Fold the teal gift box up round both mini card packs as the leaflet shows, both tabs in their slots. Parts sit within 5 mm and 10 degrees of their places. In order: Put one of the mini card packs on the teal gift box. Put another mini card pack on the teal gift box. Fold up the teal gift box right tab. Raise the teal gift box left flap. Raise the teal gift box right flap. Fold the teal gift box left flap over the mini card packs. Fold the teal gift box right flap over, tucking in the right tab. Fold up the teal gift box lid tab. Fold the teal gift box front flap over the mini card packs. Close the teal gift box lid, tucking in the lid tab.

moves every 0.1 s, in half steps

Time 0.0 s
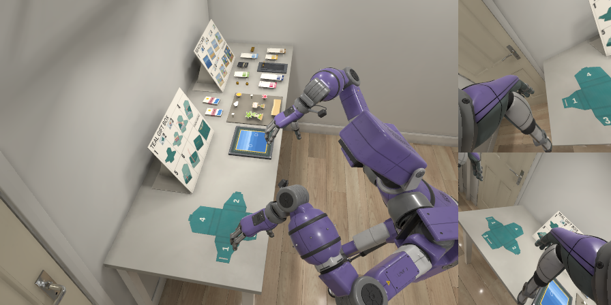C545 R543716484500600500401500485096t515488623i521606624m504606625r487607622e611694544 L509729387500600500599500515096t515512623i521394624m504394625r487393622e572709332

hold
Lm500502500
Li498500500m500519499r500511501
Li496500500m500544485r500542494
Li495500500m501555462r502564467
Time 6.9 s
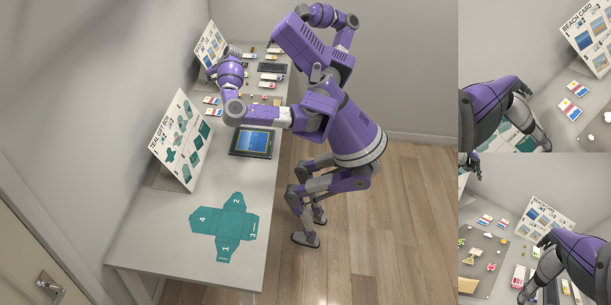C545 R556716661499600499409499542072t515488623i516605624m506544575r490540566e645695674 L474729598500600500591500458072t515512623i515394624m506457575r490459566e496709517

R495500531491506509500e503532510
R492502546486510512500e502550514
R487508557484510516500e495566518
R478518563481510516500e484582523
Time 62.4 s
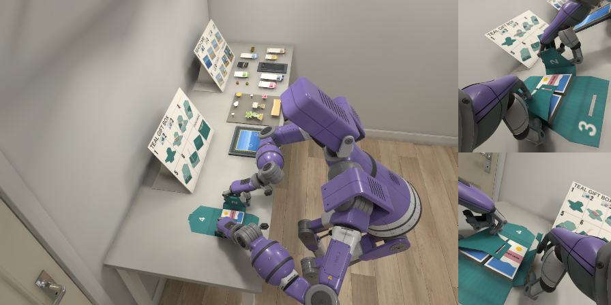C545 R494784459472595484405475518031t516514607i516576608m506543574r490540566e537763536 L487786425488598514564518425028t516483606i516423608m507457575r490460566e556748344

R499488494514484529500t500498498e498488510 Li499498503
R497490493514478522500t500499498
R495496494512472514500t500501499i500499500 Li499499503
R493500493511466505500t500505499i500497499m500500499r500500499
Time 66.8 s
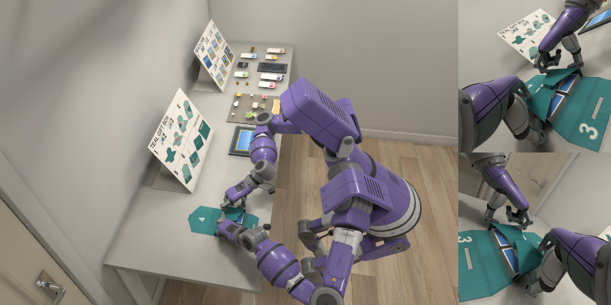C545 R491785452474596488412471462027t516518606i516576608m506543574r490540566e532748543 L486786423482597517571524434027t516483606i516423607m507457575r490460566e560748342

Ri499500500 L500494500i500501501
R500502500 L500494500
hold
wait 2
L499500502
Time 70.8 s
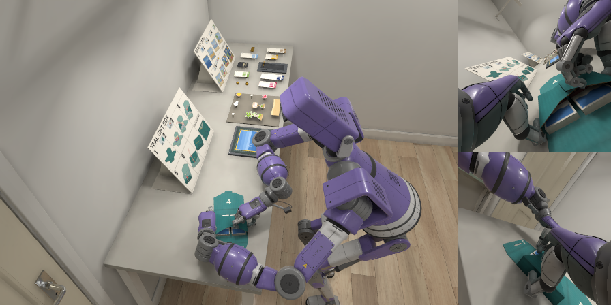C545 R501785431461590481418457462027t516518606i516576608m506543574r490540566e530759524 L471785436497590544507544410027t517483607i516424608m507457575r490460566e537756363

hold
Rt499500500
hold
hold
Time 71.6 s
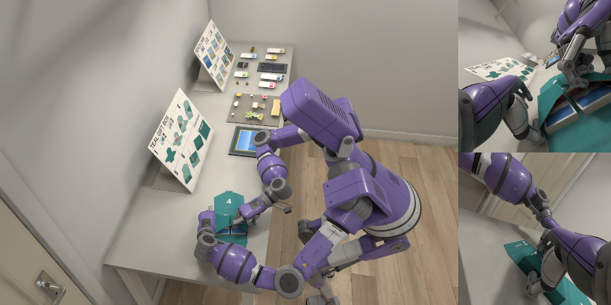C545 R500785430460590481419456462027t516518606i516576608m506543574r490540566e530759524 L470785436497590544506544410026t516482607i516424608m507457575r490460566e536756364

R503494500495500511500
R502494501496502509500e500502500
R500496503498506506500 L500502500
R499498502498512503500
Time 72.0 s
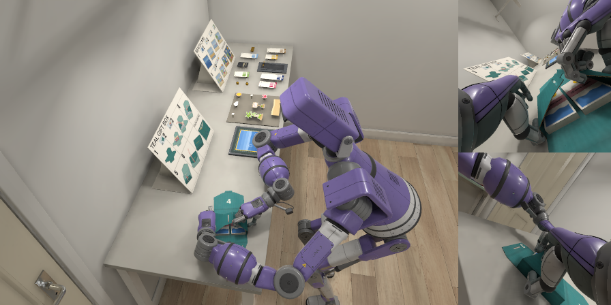C545 R501783431454586480421450465027t517517606i516576608m506543574r490540566e530760524 L470785436497590544506544410026t516482606i516424608m507457575r490460566e536756364

R498500503499518502500 Lt501501500
R497500505500526500500
R498500506501532498500
R498500506500532500500t499500500e500512454
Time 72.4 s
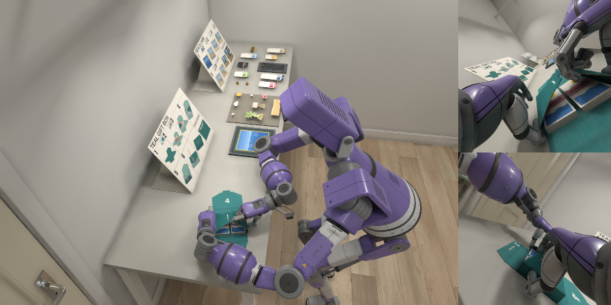C545 R500783432451586488416449479027t516517606i516576608m506543574r490540566e531764517 L470785436497590544506544410027t516483606i516424608m507457575r490460566e536757364

R497502505502524501500i500501500 L500502500
R496500502503512500500
R497502500502504494500 L500502500
R497502500500502493500
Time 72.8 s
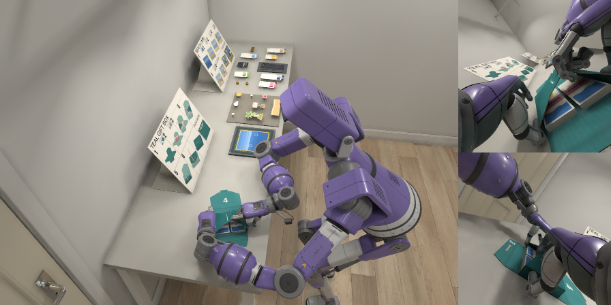C545 R500783433451587494414451488028t515517606i516577608m506544574r490540566e531764512 L470785436497590544506544410027t516483606i516424608m507457575r490460566e536757364

R497504500501502491500t501500500 L498502499
R497504500502502487500
R497504500501502484500 L497502500
R497504500501500484500
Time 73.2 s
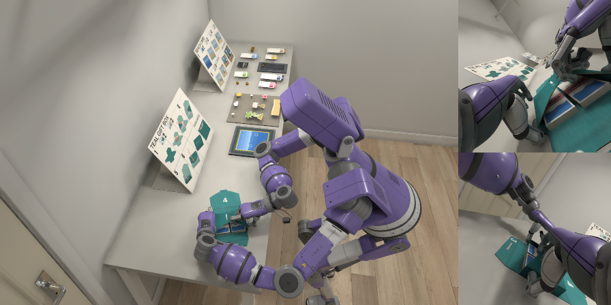C545 R500784433459591496410459489028t516517606i516576608m506544574r490540566e531765511 L470785436497590544506544410027t516483606i516424608m507457575r490460566e536757364

R497504500501500488500 Lt501500500
R497504500500500493500i499500500 L500500500
hold
hold
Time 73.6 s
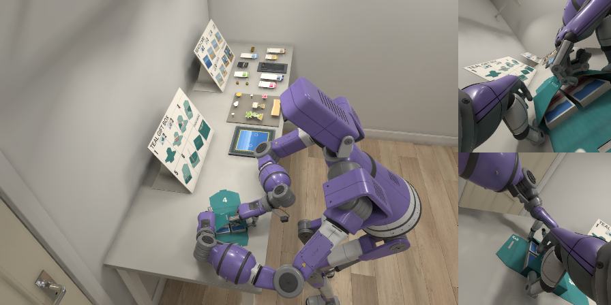C545 R499785433464593496407464488028t516517606i516576608m506544574r490540566e531765511 L470785436497590544506544410027t516483606i516424608m507457575r490460566e536757364

Rt500501500
hold
hold
Lt501500500
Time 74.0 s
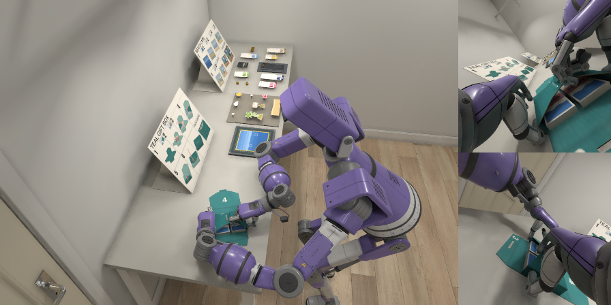C545 R499785433464593496407464488027t516518607i516576608m506544574r490540566e531765511 L470785436497590544506544410027t516483606i516424608m507457575r490460566e536757364

hold
R498500499500498497500
R498502499495494494500
R498502499493490493500
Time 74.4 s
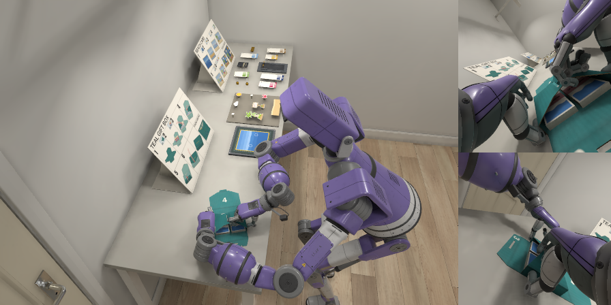C545 R499785432467594493407467486027t516518607i516576608m506544574r490540566e531765513 L470785436497590544506544410027t516482606i516424608m507457575r490460566e536757364

R498502499492490490500
R498502499492492487500
R498502499490492486500
R497504500490494486500t500499500e500496517
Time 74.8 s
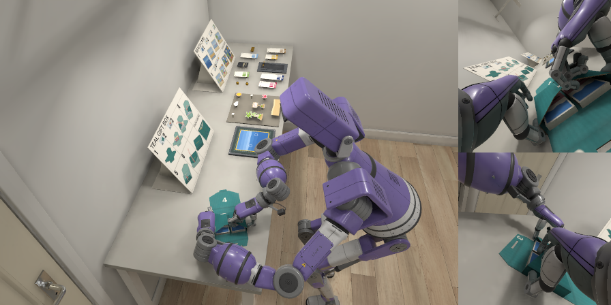C545 R499785432475596486405473483027t516518607i516576608m506544574r490540566e532765517 L470785436497590544506544410027t516482606i516424608m507457575r490460566e536757364

R497504500491496484500
R498504499494496484500
R500504500498498486500
R500502500498500489500
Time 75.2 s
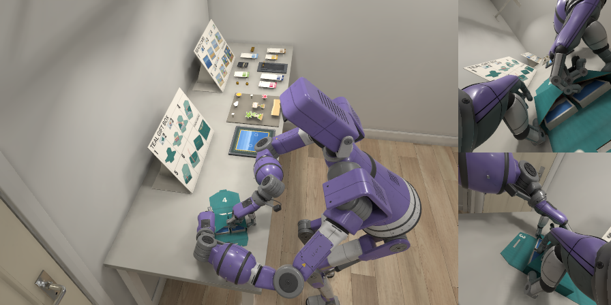C545 R500786432487597481403484481028t516517607i516576608m506543574r490540566e532765519 L470785436497590544506544410027t517482606i516424608m507457575r490460566e536757364

R500502500500500490500
R498502499500500490500
R498502499500500493500
R500502500501500496500
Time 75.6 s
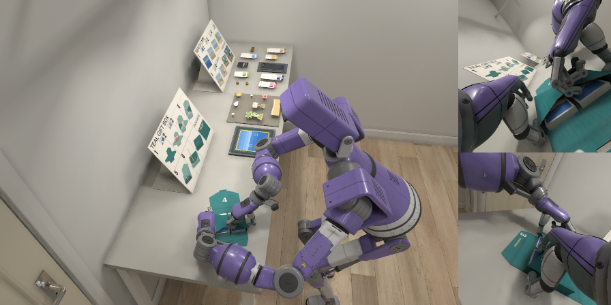C545 R500787432493598481402490481028t516517607i516576608m506543574r490540566e532765518 L470785436497590544506544410027t517482606i516424608m507457575r490460566e536757364

hold
R500500500501500498500
hold
Rm501500501
hold
L502500501
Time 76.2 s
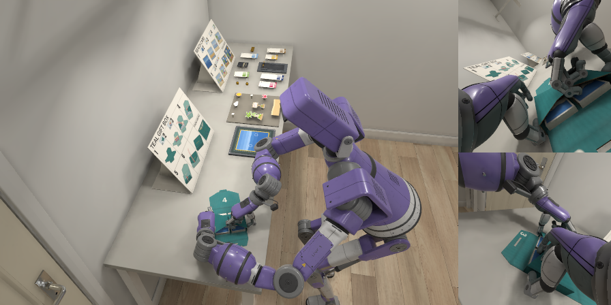C545 R500787432494598482402491481028t516517607i516576608m507543575r490540566e532764518 L470785436497590544506544410027t517483606i516424608m507457575r490460566e536757364

hold
Lt499500500
Rm500500499
L498500499
R502500497 L496500499
R503498495m499500500 L496500499
R503496495 L496500499
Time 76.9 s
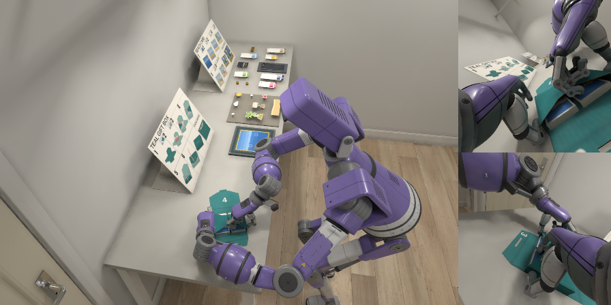C545 R500787431494598482402491481028t516517607i516576608m507543574r490540566e532765517 L469785436497590544507544410027t516482606i516424608m507457575r490460566e536757365

R502492497 L496498499
R504488498 L494496501
R504486498 L493496500
R503484500 L496494499
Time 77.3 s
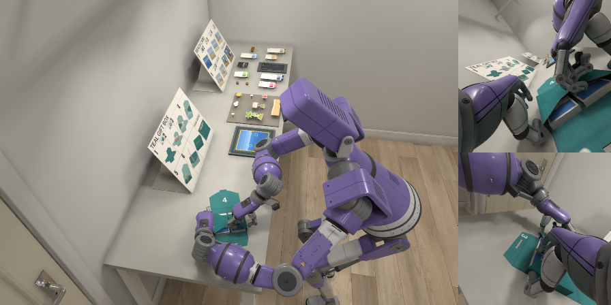C545 R501785431494598482402491481028t516517607i516576608m506543574r490540566e531764516 L468785436497590544506544410027t516482606i516424608m507457575r490460566e535756365

R501484498 L497494498
R500490500 L498496499
R500496500
hold
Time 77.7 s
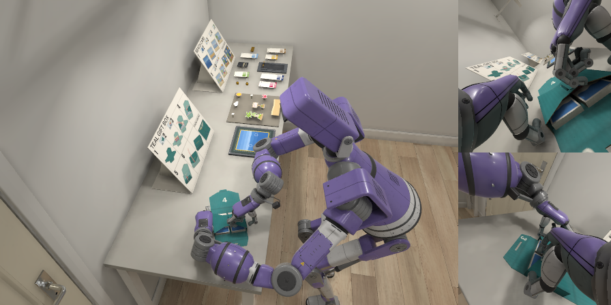C545 R501782431494598482402491481028t516517607i516576608m506543574r490540566e530763515 L468784436497590544506544410027t516482606i516424608m507457575r490460566e535756365

hold
R502492504t501506500i501494500 L495484494t501495500i501506500
R504484508t501511500i501489500 L491470489t502489500i502511500
R502484514t500504499i500497499 L491468484t501497500i501503499m500500499
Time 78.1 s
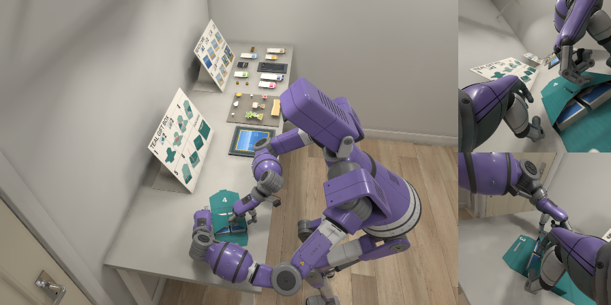C545 R502780432494598482402491481017t517524607i517569608m506543574r490540566e530763516 L467780435497590544506544410016t517476607i517432608m507457575r490460566e534755365

R502490518t500509497i501492496m500500498r500500498e499490519 L497478483t501491497i501508496m500500497r500500498
R497494525500498500500t500498500i501496500m501500500r500499500 L501488481498496499500t500502500i500503500m500499500r500500501
R492498529502494501500t500502501i500497502m500500501r500500501 L507496480498492499500t500498500r500500501
R486502537503492502500t501500501i500499502m500500501r500500501 L512502476494484498500r500500501
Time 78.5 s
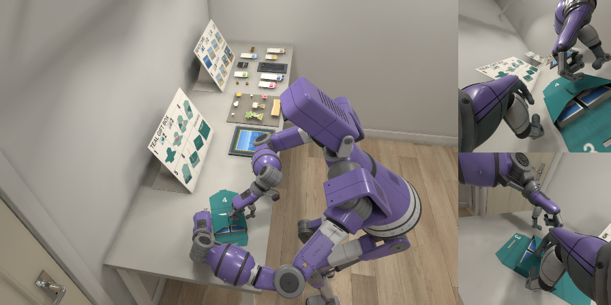C545 R501779437494598482403490478013t517526606i518565608m506543574r490540566e530761521 L467778430496590542511543410013t517474606i518435608m507456574r490460566e535753362

R485500543505488503500t501503500 L516502474492474497500t500497500
R480500549505484503500t501503499i501495498r500500499 L519502472491468496500t500497499i500504498
R478500553507482505500t501510496i502489495m500500497r500500497 L523500474491466496500t501490497i502511495m500500497r500500497e548476446
R478500553507482505500t500501500i500499500m500501500r501500500 L524500476491464496500t500499500i500501499m500501500r500500499
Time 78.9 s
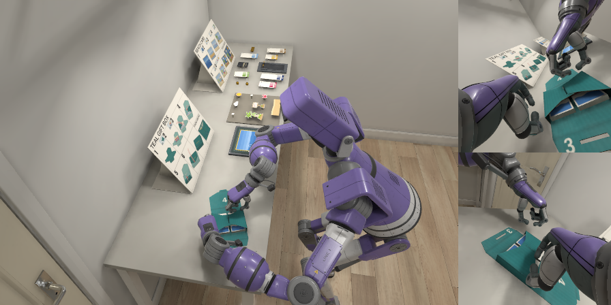C545 R496779448493599486406489467003t518533604i519558605m506543573r490540564e533759533 L471778424489594534533535413003t517467604i519442605m507456573r490460565e544750352

R477500550507482505500i499504502m500500501r500500501 L524502476491462496500i499496502r500500501
R477502550507482505500 L523502477491462496500t500504502
R476502552507480505500 L525502478491462496500r500500501
R476502549507480505500e516472550 L524504480489464495500
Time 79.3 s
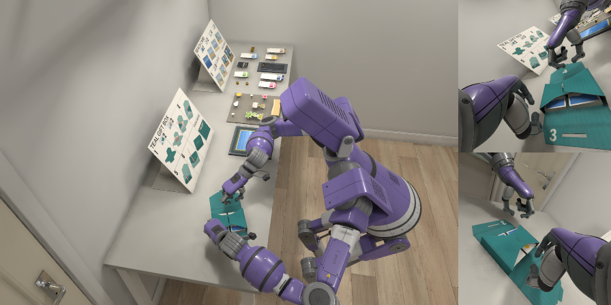C545 R491779459491599489412487453009t518530606i518564608m506543574r490540566e537755545 L476779419484596523557528423009t517471606i518435608m507457574r490460566e553743343

R477502547507482505500i500501500 L524504480489464495500
R476502549508482503500 L524504480491462496500
R476500549507482505500 L524502480491462496500
R476502549507482505500 L524502480489462495500
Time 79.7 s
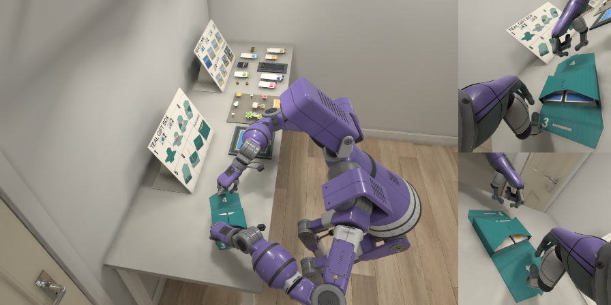C545 R486780469489599493420487441010t518530606i518565608m506543574r490540566e541750553 L481779414482598511577521439009t517471606i517435608m507457574r490460566e559740340

R477504547507482505500 L524504480489462495500
R476502549507482505500 L524504480491462496500
R476502549507482505500 L524504480491462496500
R477502543507482505500 L523504482491466496500
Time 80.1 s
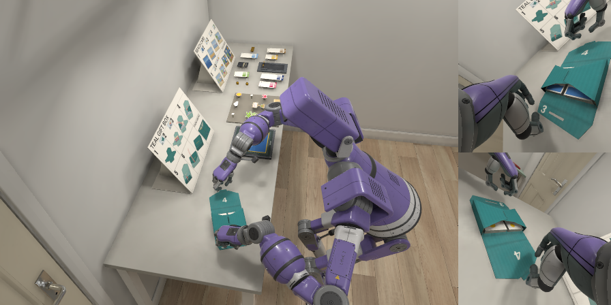C545 R481780478487599496428488432010t518530606i518565608m506543574r490540566e545746560 L486780410483599500590515459009t517471606i517435608m507457574r490460566e560740339

R481502538507484505500 L519504484491470496500
R486502527503490502500 L512504489492478497500
R492502514502494501500 L508502496497488498500
hold
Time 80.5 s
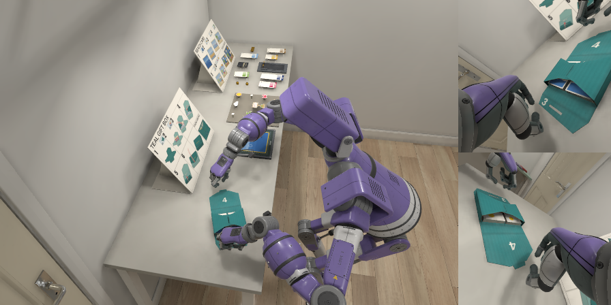C545 R478780484485599498435488425010t518530606i518565608m506543574r490540566e546744562 L489781408486599493596512474009t517471606i517435608m507457574r490460566e559742340

hold
R500500500
hold
R500502500 L500502500
R500514500 L500514500
R503526500 L500526500
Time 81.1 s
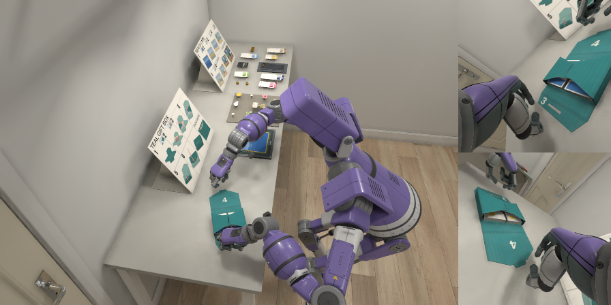C545 R478782485485599498435488425010t518530606i518565608m506543574r490540566e547744562 L489782407486599493596512474009t517471606i517435608m507457574r490460566e559742340

R503530500 L500530500
R502528501502502501500 L500528500
R500524500 L500522500
R500520500 L500518500e500498500
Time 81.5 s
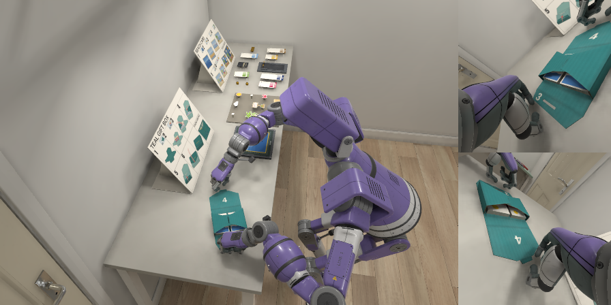C545 R478788484484599499434489426010t518530606i518565608m506543574r490540566e548747562 L489788408486599493596512474009t517471606i517435608m507457574r490460566e560744340

R500514500 L500514500
R500512500 L500510500
R500510500 L500510500
R500506500 L500506500
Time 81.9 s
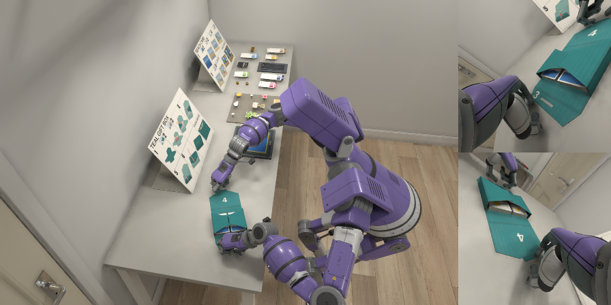C545 R478790485484599499434489426010t518530606i518565608m506543574r490540566e548748561 L489790407486599493596512474009t517471606i517435608m507457574r490460566e560744340

L500504500
Rt500499501
hold
Lt500501501
R500502497
R502502487 L499502509
R504502473e486500488 L497500518
R503502471t500499501 L497500518
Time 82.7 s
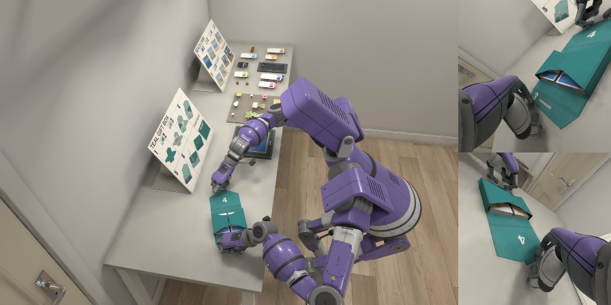C545 R479790482485599499434489426010t517529606i518565608m506543574r490540566e547748560 L489790409486599493596511474009t517471606i517435608m507457574r490460566e559745341

R503500475 L498500510t501501501
hold
R502502490t504500500 L499502504500502500500t503500501
R501502491500500497500t505501500 Lt504500501
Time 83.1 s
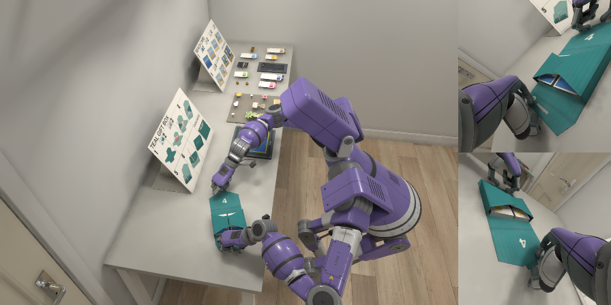C545 R479790480484599499434489426012t514527607i518565608m506543574r490540566e545749559 L489790410486599493596511473010t515472607i517435608m507457574r490460566e558746342

R501500491502500497500 L500502503500500500500t505500500
R501500491506500495500t506502499 Lt505499500
R502498494507500493500t507503499 Lt506499500
R502498494509500491500t507504498
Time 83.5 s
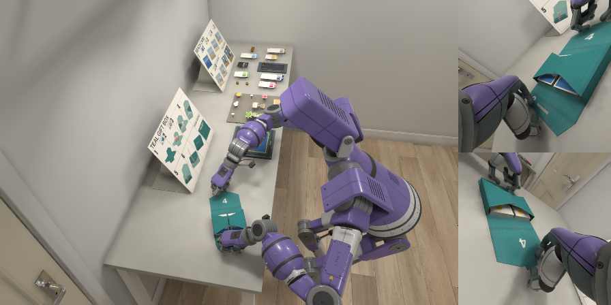C545 R479790480488599503434494425013t515526608i518565608m506543574r490540566e543748557 L489790410486599492596511473011t515472607i517435608m507457574r490460566e558746342

R502496494507500493500
R502496494503500495500t506505497 Lt506498499
Rt506506497
Lt507498499
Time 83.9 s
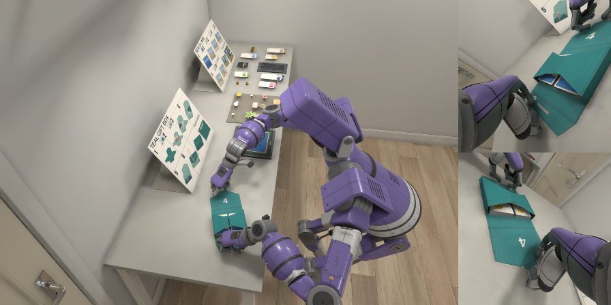C545 R479790480492599507434500425013t517526608i518565608m506543574r490540566e542747556 L489790410486599492596511473011t516472607i517435608m507457574r490460566e558746342

Rt505507496
Rt505508496 Lt507497499
hold
R501496491t505508496
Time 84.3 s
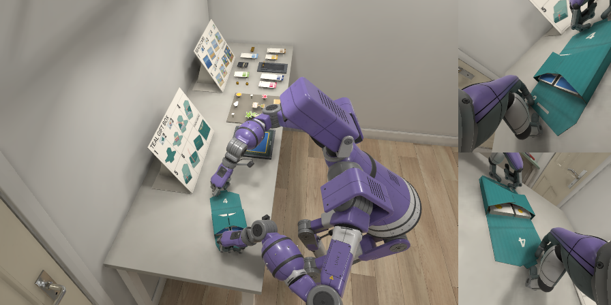C545 R479789480492599507434500425012t517527607i518565608m506543574r490540566e542747556 L489790410486599492596511473010t516472607i517435608m507457574r490460566e558746342

Rt505508496 Lt507497499
R500498493
Rt502503500
Rt497497503
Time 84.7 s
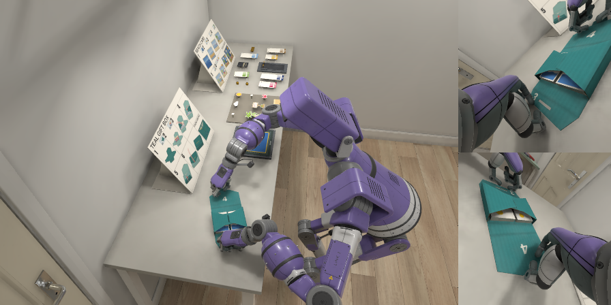C545 R479789479492599506434499425004t522535603i518565608m506543574r490540566e541747556 L489790411486599493596511473008t523469606i517435608m507457574r490460566e558746342

Rt496495503 Lt499500500
Rt496495502
Rt498497501 Lt498501500
Lt496502501
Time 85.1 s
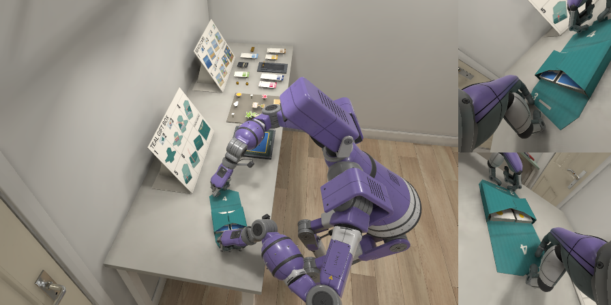C545 R479789479492599506434499425009t518530606i518565608m506543574r490540566e541746556 L489790411486599493596511473007t522469606i517435608m507457574r490460566e558746342

Lt496502501
hold
R499498502499500502500 Lt498501501
R500492503493500507500 L499500502
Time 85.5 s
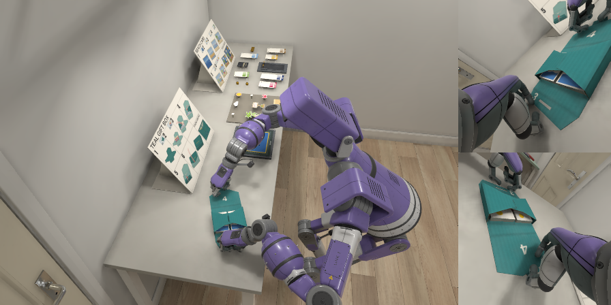C545 R479789479491599506434499425010t518529606i518565608m506543574r490540566e541746556 L489790411486599493596511473009t518470606i517435608m507457574r490460566e558746342

R502486504486500512500 L499500504
R501488506488500511500 L501502506t499501500
R498496506494500505500
R498500510 L499502504
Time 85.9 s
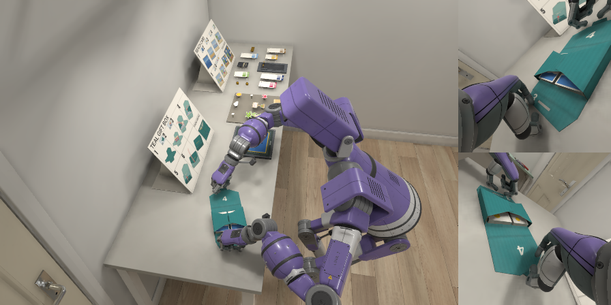C545 R479786480485599499434489426010t518529606i518565608m506543574r490540566e545747559 L489790411486599493596511473009t517471606i517435608m507457574r490460566e557747343

R497502515 L499500504
R497504518 L499500504
R497504518
R498502513 Lt501501501
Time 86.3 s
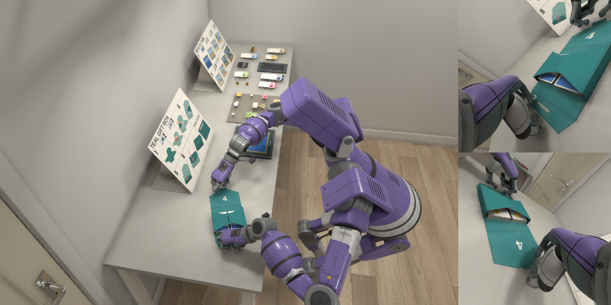C545 R479787483485599499434489426010t518529606i518565608m506543574r490540566e547747561 L489790412486599493596511473010t516471606i517435608m507457574r490460566e557747343

R499502509
hold
hold
Lt501500500
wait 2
R498506499501498498500 Lt501500500
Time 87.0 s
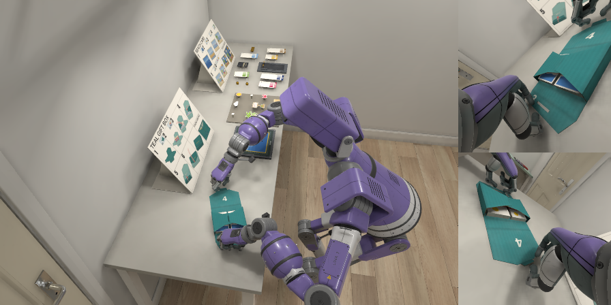C545 R478787484485599499434489426010t518529606i518565608m506543574r490540566e548747562 L489790412486599493596511473010t517471606i517435608m507457574r490460566e557747343

R500512497504498498500
R500512497
R501508496 L500502503
R502506494497500500500
